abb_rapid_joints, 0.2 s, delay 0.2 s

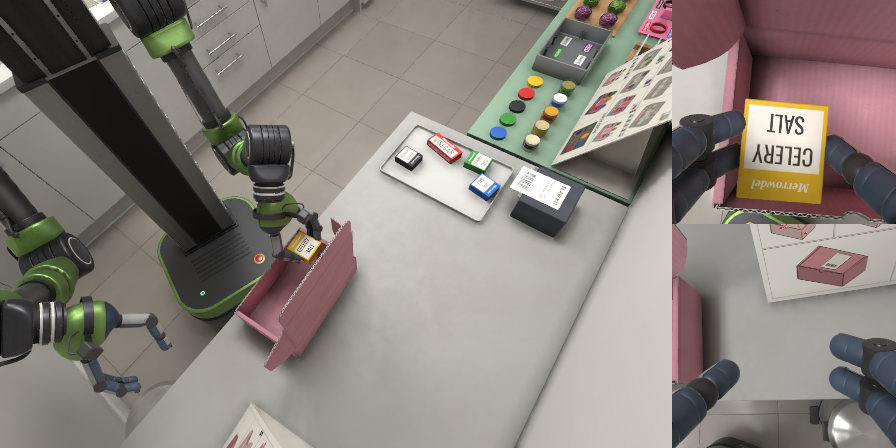R joints -1 36 104 56 -113 92, 664 -101 214, 49 22 -84, 38 -92 -2, 56, tips 0 -37 145, 12 36 146, -12 36 146. L joints 6 16 122 32 -102 116, 586 237 125, 36 17 -92, 41 -91 -1, 45, tips 0 31 145, 12 -31 146, -12 -31 147. Torso joints 556. Base. Camera 961 151 844, -46 21 -87, 55 83 -9
T_ROB_R: MoveAbsJ [-0.6,35.5,104.5,55.8,-113.3,92.3], vmax, fine, tool0;
T_ROB_R: g_MoveTo 55.7;
T_ROB_R: Set_thumb [0.0,-36.7,145.1];
T_ROB_R: Set_index [11.5,36.4,146.4];
T_ROB_R: Set_middle [-11.5,35.9,146.5];
T_ROB_L: MoveAbsJ [6.2,16.4,122.4,31.7,-102.3,116.4], vmax, fine, tool0;
T_ROB_L: g_MoveTo 44.9;
T_ROB_L: Set_thumb [0.0,30.9,144.9];
T_ROB_L: Set_index [11.5,-31.1,146.4];
T_ROB_L: Set_middle [-11.5,-31.0,146.6];
Set_torso [555.8];
Set_base [0.0,0.0,0.0];

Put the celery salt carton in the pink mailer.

T_ROB_R: MoveAbsJ [-0.6,35.5,104.7,55.8,-113.3,92.4], vmax, fine, tool0;
T_ROB_R: g_MoveTo 55.5;
T_ROB_R: Set_thumb [0.0,-36.9,145.1];
T_ROB_R: Set_index [11.5,36.5,146.4];
T_ROB_R: Set_middle [-11.5,36.2,146.7];
T_ROB_L: MoveAbsJ [-4.4,27.0,105.8,24.9,-93.0,120.3], vmax, fine, tool0;
T_ROB_L: g_MoveTo 30.2;
T_ROB_L: Set_thumb [0.0,17.8,141.7];
T_ROB_L: Set_index [11.5,-20.1,144.4];
T_ROB_L: Set_middle [-11.5,-20.4,144.1];
Set_base [0.0,-0.1,0.0];
